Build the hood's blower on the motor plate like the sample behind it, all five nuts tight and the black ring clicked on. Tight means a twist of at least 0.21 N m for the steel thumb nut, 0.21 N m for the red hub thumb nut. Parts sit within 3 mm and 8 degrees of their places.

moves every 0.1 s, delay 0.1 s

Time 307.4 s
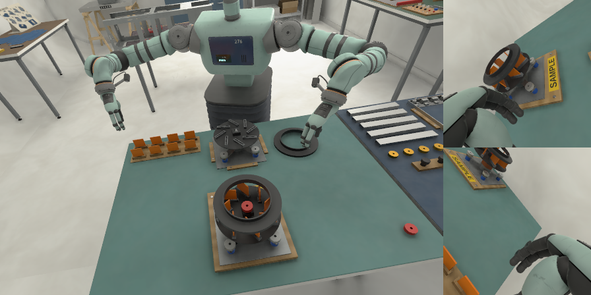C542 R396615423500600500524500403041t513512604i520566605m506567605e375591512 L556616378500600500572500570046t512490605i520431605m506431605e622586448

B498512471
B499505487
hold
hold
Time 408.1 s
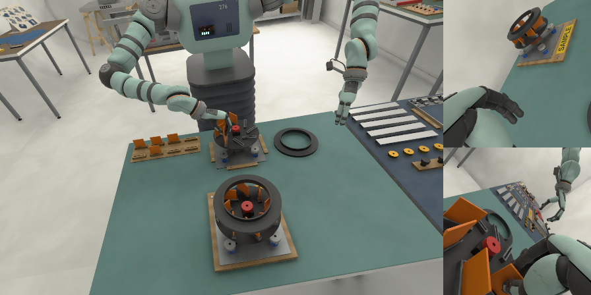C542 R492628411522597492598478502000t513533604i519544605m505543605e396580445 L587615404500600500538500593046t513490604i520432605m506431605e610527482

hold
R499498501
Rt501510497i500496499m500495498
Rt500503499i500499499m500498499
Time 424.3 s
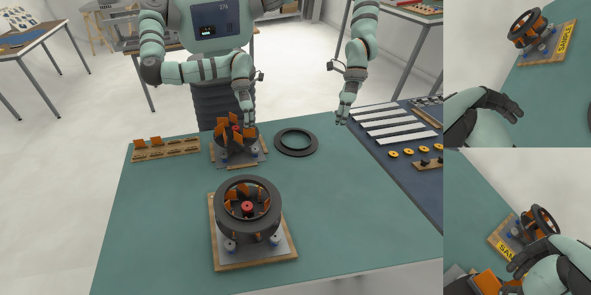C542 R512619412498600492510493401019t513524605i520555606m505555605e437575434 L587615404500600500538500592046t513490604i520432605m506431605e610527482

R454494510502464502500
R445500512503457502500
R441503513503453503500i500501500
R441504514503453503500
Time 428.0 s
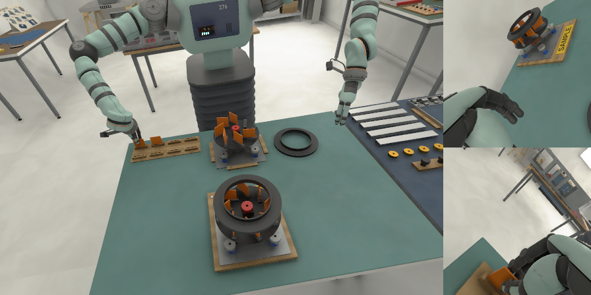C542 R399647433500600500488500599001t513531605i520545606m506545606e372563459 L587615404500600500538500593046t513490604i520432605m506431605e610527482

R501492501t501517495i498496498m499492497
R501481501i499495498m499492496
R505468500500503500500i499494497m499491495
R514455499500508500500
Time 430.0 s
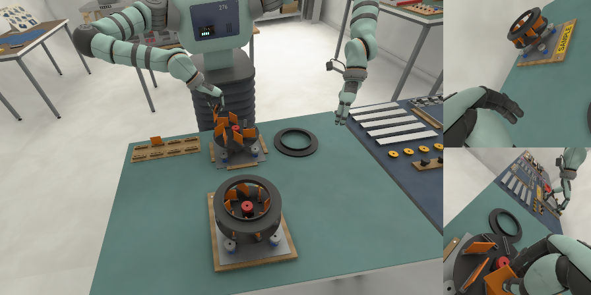C542 R489612425498600500597502477000t513534605i520545605m504544606e396547437 L587615404500600500538500593046t513490604i520432605m506431605e610527482

R557503495498536498500
R548517496498530499500
R533525497499521499500t500513495
R516526499499511499500
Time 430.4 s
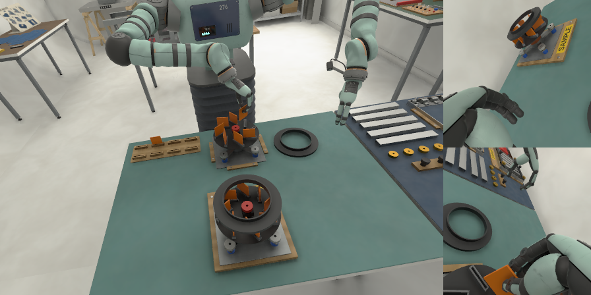C542 R513614423499600501574501432000t513534605i520545605m504544606e423555429 L587615404500600500538500593046t513490604i520432605m506431605e610527482

R505520501
R500510501
hold
hold
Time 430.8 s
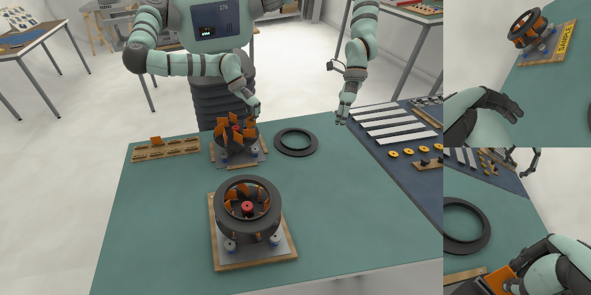C542 R517623423500600500567500426000t512534605i520545605m504544606e429562430 L587615404500600500538500592046t513490604i520432605m506431605e610527482

hold
R499501503497497500500e500499500
R499503504494494500500
R499505503495494499500
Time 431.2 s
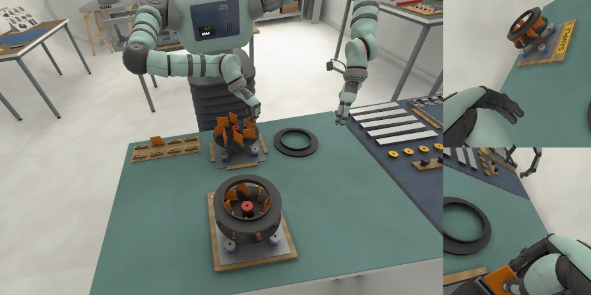C542 R518623423500600498568499427000t512534605i520545605m504544606e429562430 L587615404500600500538500593046t513490604i520432605m506431605e610527482

R499508502497496499500
R499508501
R499508501
hold
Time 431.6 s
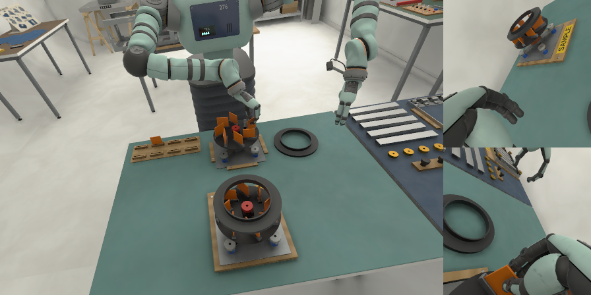C542 R518627423501600493573495431000t512534605i520545605m504544606e429565431 L587615404500600500538500592046t513490604i520432605m506431605e610527482

R499500501
hold
hold
Rt500507498i499496499m501495498
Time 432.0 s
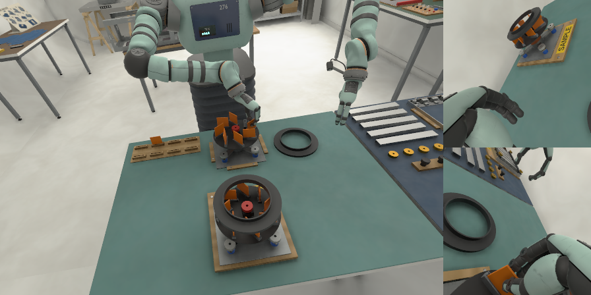C542 R518628423501600493572495431000t512534605i520545605m504544606e429566431 L587615404500600500538500593046t513490604i520432605m506431605e610527482

Rt501500500i500499500m500499500
Rt500499500i500501500m500501500
R499498501t500499500i500502500m499502500
R499497501t500498500i500503500m499503500
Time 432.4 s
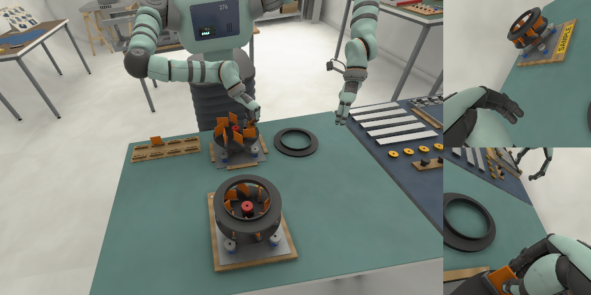C542 R518628423501600493572495431000t513532605i520546605m504544606e429566431 L587615404500600500538500593046t513490604i520432605m506431605e610527482

R499493501t500498500i500503500m499503500
R499484501t500492499i500508500m500509499
R497477501500501500500t500491499i500508500m501509499
R486477503500503500500i500506500m502508499
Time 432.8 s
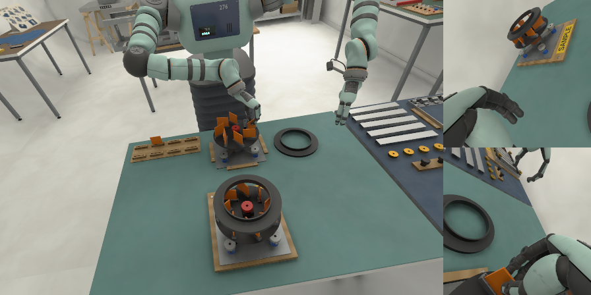C542 R518625423501600493572495431007t512529605i520550605m503549606e428564431 L587615404500600500538500593046t513490604i520432605m506431605e610527482

R473481505501505500500t500496500
R457489507501508500500e466491504
R443497508501511499500e454494509
R437502509501512499500e449498515
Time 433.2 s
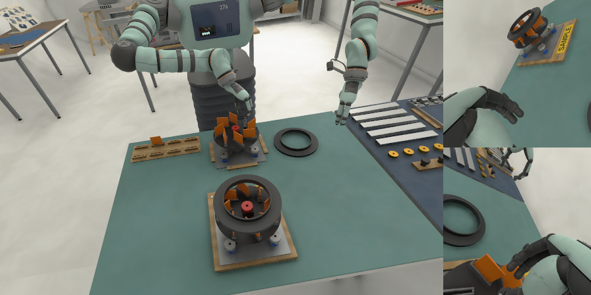C542 R507618425500600494567495426021t512522604i520556605m505556605e418559431 L587615404500600500538500592046t513490604i520432605m506431605e610527482

R436506510502513500500e448499519
R437506509502513500500e449497524
R437507509502513500500e449495529
R438507510502513501500e450492533
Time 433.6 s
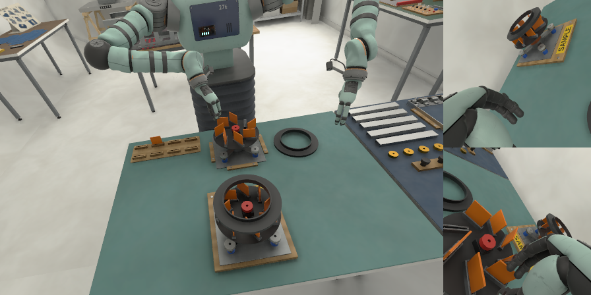C542 R479620428501600496552496415021t512522604i520556605m505556605e395557438 L587615404500600500538500592046t513490604i520432605m506431605e610527482

R438507510501512501500e454490538
R446505509501510500500e462488537
R455505507501509500500e470487532
R460505506501508501500e484473519
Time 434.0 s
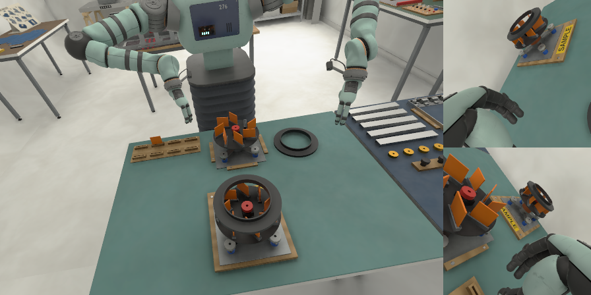C542 R454622431501600497536497407021t512522604i520556605m505556605e375553454 L587615404500600500538500592046t513490604i520432605m506431605e610527482

R463505505501508501500e495457506
R466504505501508500500e496465507
R467504506501507500500e492482517
R465507506501507501500
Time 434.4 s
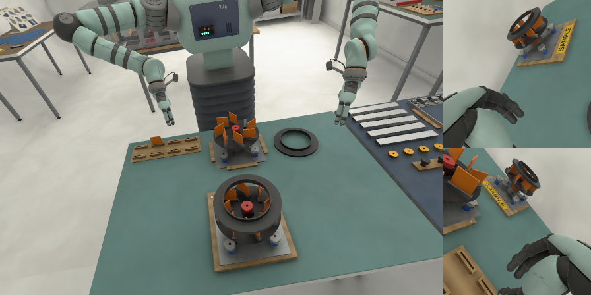C542 R437625432501600498525498403021t512522604i520556605m505556605e369540460 L587615404500600500538500593046t513490604i520432605m506431605e610527482

R457517507501508501500
R456524507501509501500
R471526505
R489521503500502500500
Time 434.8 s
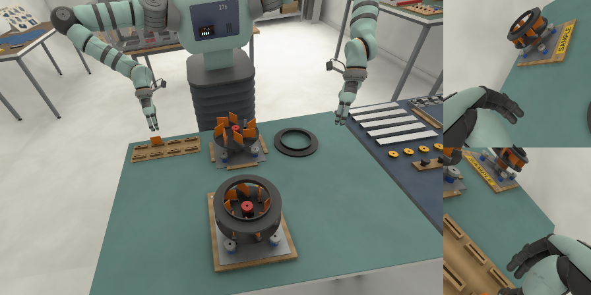C542 R420632434500600500513500401021t512522604i520556605m505556605e363539471 L587615404500600500538500593046t513490604i520432605m506431605e610527482

R498511501
hold
hold
hold
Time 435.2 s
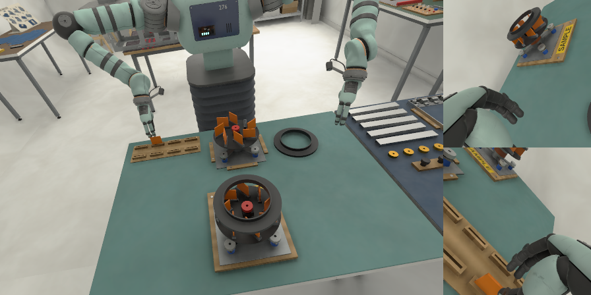C542 R417639435500600500511500401021t512522604i520556605m505556605e363542470 L587615403500600500538500593046t513490604i520432605m506431605e610527482

hold
R500505501t500502500i500499500m500499500
R500512500500499500500t500506500i500495500m500495500
R500515500
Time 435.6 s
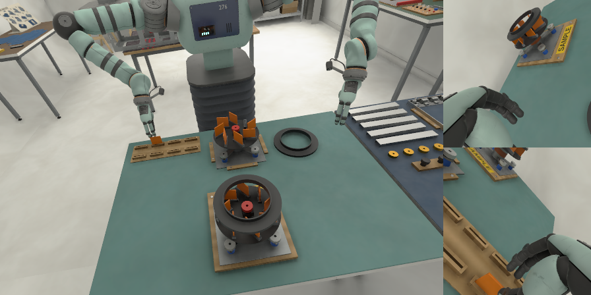C542 R417640435500600500511500401021t512522604i520556605m505556605e363543470 L587615404500600500538500593046t513490604i520432605m506431605e610527482

R501515501t500505500i500495500m500495500e505510489
R501511501t500505500i500495500m500495500
R500507501t500504500i500495500m500495500
Rt500505500i500495500m500495500
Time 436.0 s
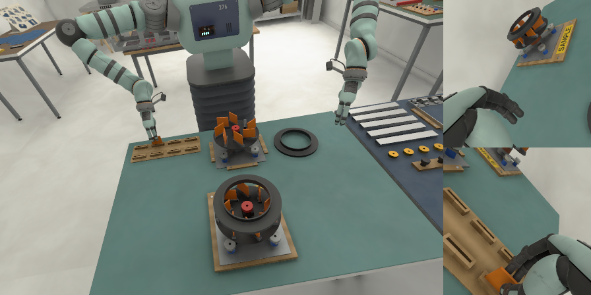C542 R417646435500600500512500401009t513528605i520550605m505551605e365547466 L587615404500600500538500593046t513490604i520432605m506431605e610527482

R500500501t500505500i500495500m500495500
Rt500505500i500495500m500495500
Rt500501499i499498499m500499499
R499497501t501506497i499497498m500498498
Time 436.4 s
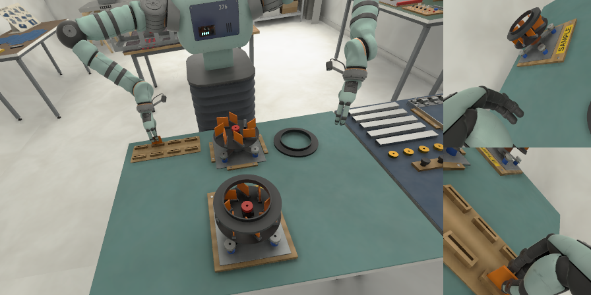C542 R417647435500600500512500401000t513532605i521545606m505545606e365548466 L587615404500600500538500593046t513490604i520432605m506431605e610527482

R500489501t501512495i498495497m500496497
R502478501500499500500t502515494m500495497
R511470501500495500500i498494498
R523467500500490500500t502512496
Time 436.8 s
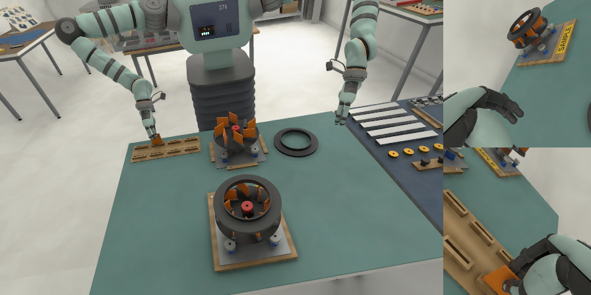C542 R417643435500600500513500401000t513534604i520545605m506545605e364545468 L587615404500600500538500593046t513490604i520432605m506431605e610527482

R536466499500485500500
R544467499500482500500e511486483
R543472499500483500500e514487478
R538477499500485499500e521481473
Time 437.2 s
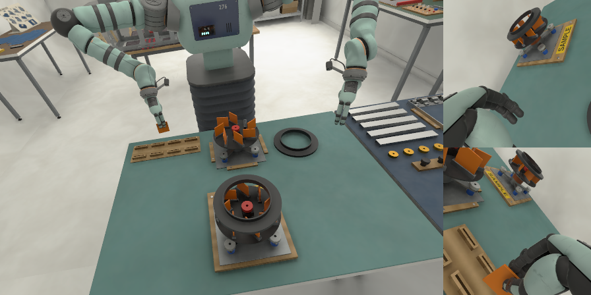C542 R432628435500600500533500406000t513534604i520545605m506545605e366538465 L587615404500600500538500593046t513490604i520432605m506431605e610527482

R536479499500485499500e537465463
R540475499500483500500e550453460
R546472498500480501500e544464471
R551470498500479500500e532478482
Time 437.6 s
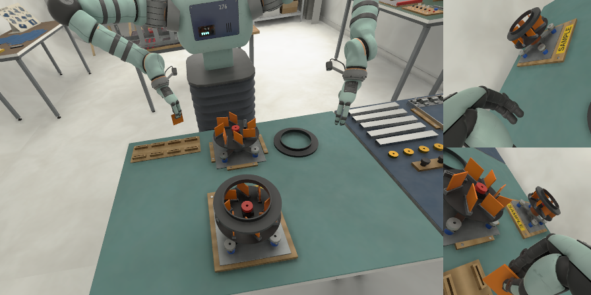C542 R449619434500600500555500416000t513534604i520545605m506545605e382524451 L587615404500600500538500593046t513490604i520432605m506431605e610527481

R553469499499479499500e533478485
R552469499499478499500
R552469499500478500500
R552469498500478500500
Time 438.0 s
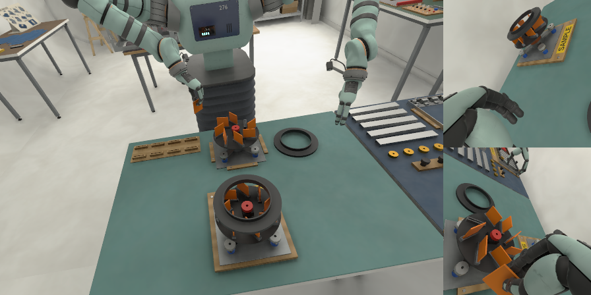C542 R472606434500600499579500438000t513534604i520545605m506545605e398513444 L587615404500600500538500593046t513490604i520432605m506431605e610527482

R552471498500478499500
R552479499500478499500
R551491499500479499500
R543514499500482499500
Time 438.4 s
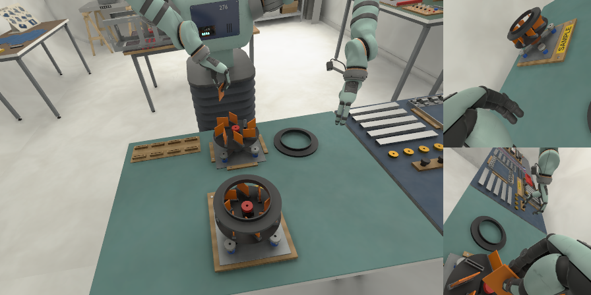C542 R495595433499600499595500468000t513534604i520545605m506545605e422498445 L587615404500600500538500593046t513490604i520432605m506431605e610527482

R532536499500486499500
R519549498500492499500
R508552499500496499500
R502543501499498499500
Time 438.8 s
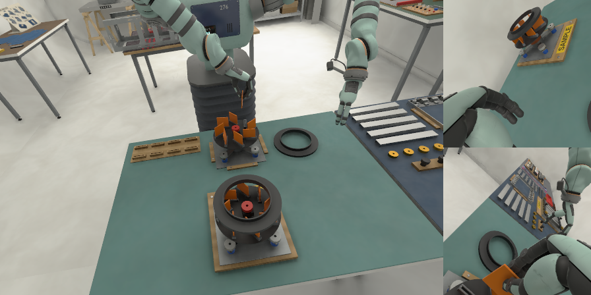C542 R511608433499600500599501489000t513534604i520545605m506545605e439509438 L587615404500600500538500593046t513490604i520432605m506431605e610527482

R499531502
R498517502
R499506501
hold
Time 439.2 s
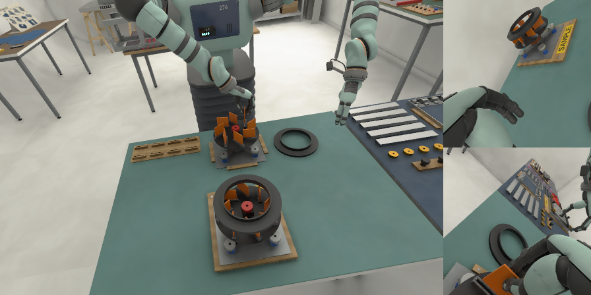C542 R512622433500600499600500491000t513534604i520545605m506545605e438525432 L587615404500600500538500592046t513490604i520432605m506431605e610527482

hold
hold
R498499501
hold
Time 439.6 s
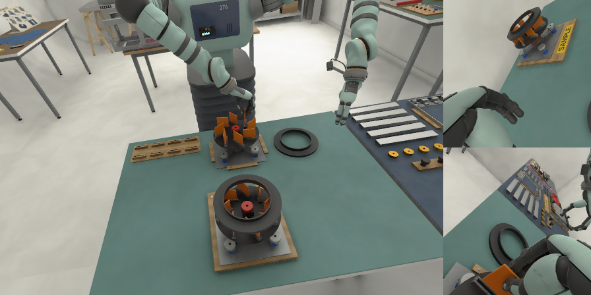C542 R512623433500600499600500491000t513534604i520545605m506545605e438526431 L587615404500600500538500593046t513490604i520432605m506431605e610527482

R497501502501499496500
R496504502502498493500
R496506501502499494500
R497507500
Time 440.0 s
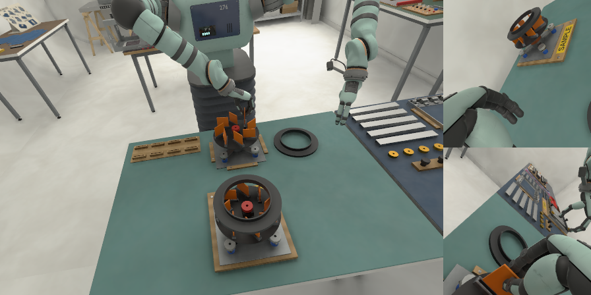C542 R511624433505600500600495492000t513534604i520545605m506545605e433530430 L587615404500600500538500593046t513490604i520432605m506431605e610527482

R499508501
R500508502
hold
R499504501
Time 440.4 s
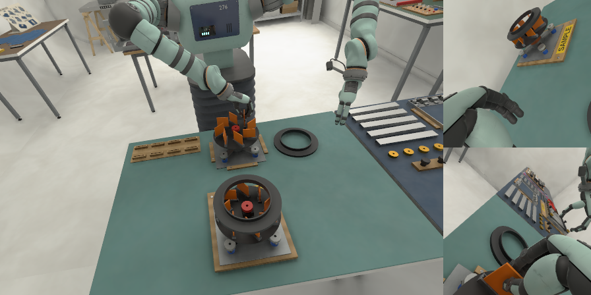C542 R511627433508600501599493492000t513534604i520545605m506545604e431535429 L587615404500600500538500593046t513490604i520432605m506431605e610527482

hold
hold
R498497501
R498491501
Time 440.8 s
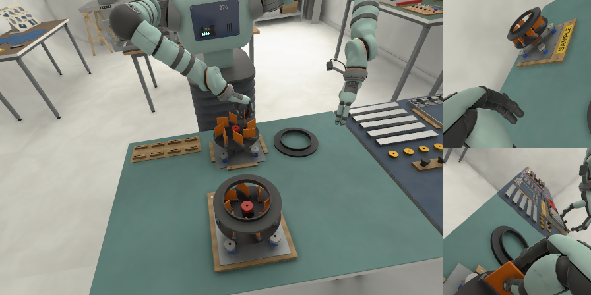C542 R511627433508600501599493492000t513534604i520545605m506545604e431536429 L587615404500600500538500593046t513490604i520432605m506431605e610527482

R499488501
R499487501
hold
R499496501
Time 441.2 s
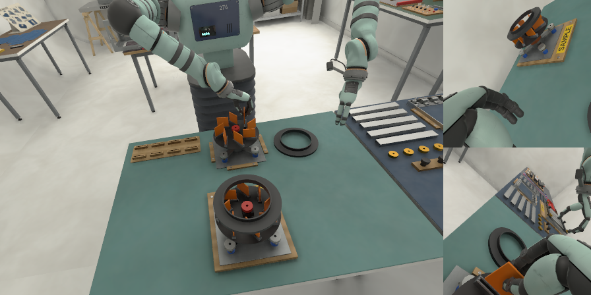C542 R511624433507600501599493492000t513534604i520545605m506545605e431531430 L587615404500600500538500593046t513490604i520432605m506431605e610527482

R499498501
hold
R499499501500500499500
R499501502499501496500e489513498
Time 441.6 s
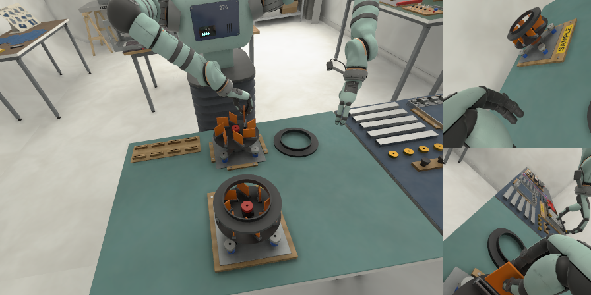C542 R511623433507600501599493492000t513534604i520545605m506545605e431531430 L587615404500600500538500593046t513490604i520432605m506431605e610527482

R498504502497501494500
R497507501497501495500
R498507501t501511496
R499508502
